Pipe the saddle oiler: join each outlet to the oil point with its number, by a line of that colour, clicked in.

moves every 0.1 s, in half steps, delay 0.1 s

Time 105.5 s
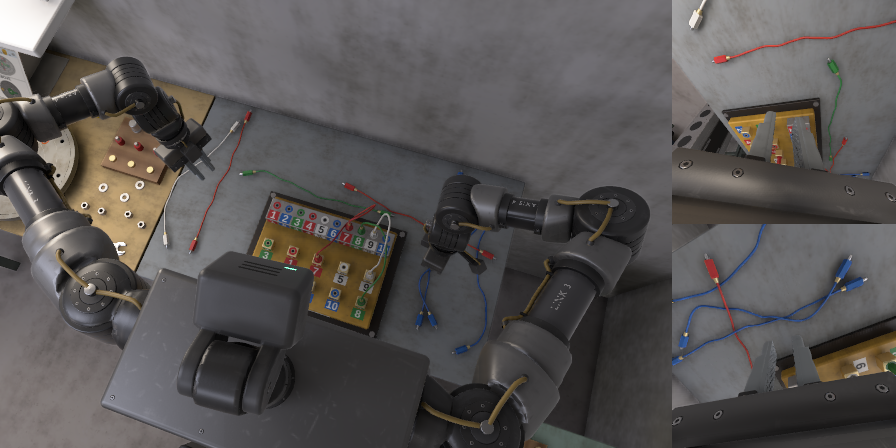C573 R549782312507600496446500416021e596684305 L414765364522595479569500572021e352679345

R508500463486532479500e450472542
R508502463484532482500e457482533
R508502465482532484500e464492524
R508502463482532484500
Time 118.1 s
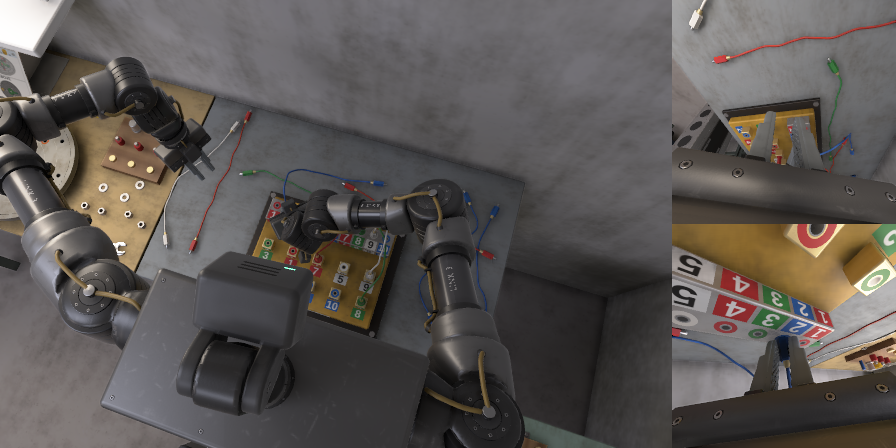C573 R459793351473580554410500455013e539712318 L413765364522595479569500572021e352678345

R500500500502500500508
hold
hold
hold
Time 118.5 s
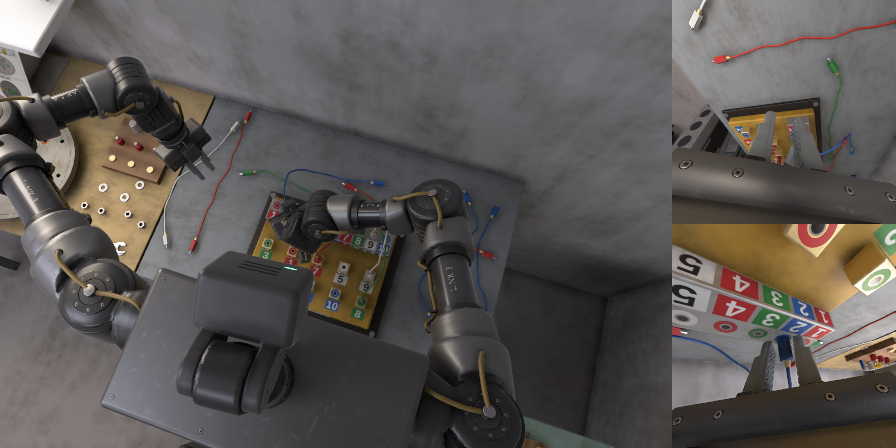C573 R459793351474580554410501455021e538712318 L414765364522595479569500572021e352678345

hold
hold
hold
R504494496 L506500501502504502505
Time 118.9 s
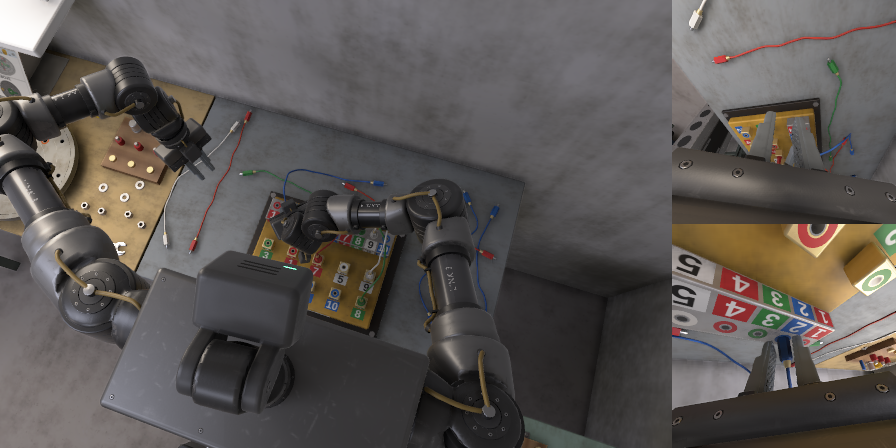C573 R459793351474580554410501455021e538712318 L414765364522595479569500572021e352678345

R505486491 L514502502504510504500
R508472485 L525504507507518505500
R512462481e515486506 L537504510509526507500
R516452476498500500500e515480508 L544506513511532509500
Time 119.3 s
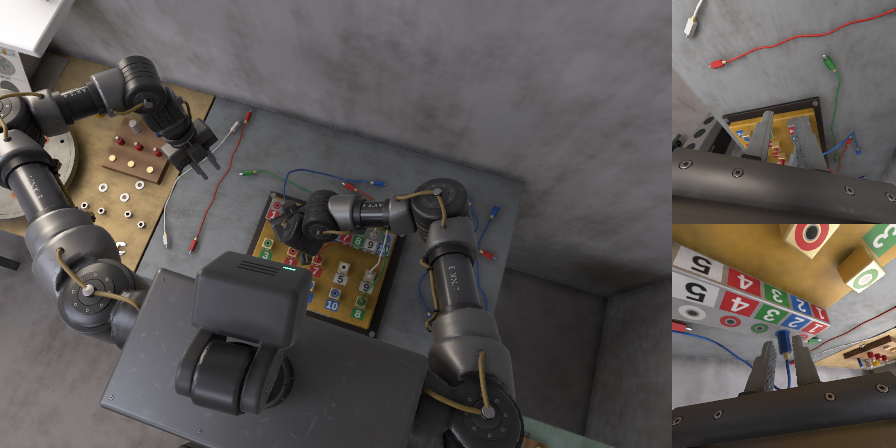C573 R460788348473580555410501455021e541710318 L418766365517597481577499563026e358678350

R518444476496498498500e515476508 L548506513513534511500e565490543
R521432486491496495500e514464515 L550506513513536509500e567482545
R524422495485492492500e508442521 L550506513515536508500e567484539
R529412505479486488500e507420525 L550508513515536506500
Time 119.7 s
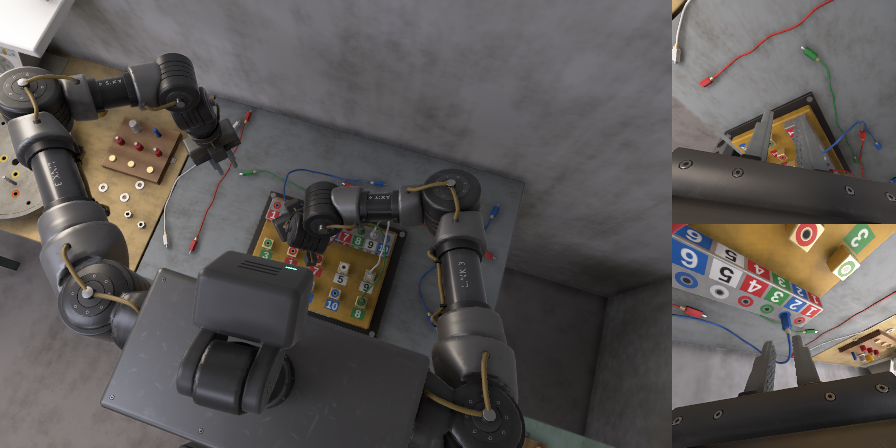C573 R465774345474583549412500452021e544703321 L428767368506599487591500542026e371676358

R532406513474482485500e509400527 L550508513517536506500
R540408514474480483500e513378525 L550508513517536504500
R547414511476480484500e522366518 L550506513517536504500
R563432503482476486500e543392505 L550506513516536502500
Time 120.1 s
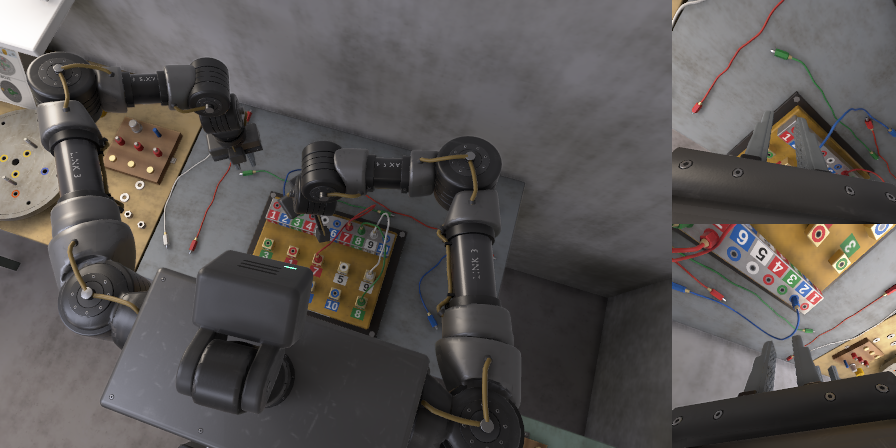C573 R472756347478592531419500441021e547679326 L438769371500600498599500517026e384676364

R578450496487474491500e568428493 L550506513516536502500
R593468488493470495500 L549506511516536500500
R605480485498470498500 L551508511516536500500
R607484482498468498500 L551510509518534498500
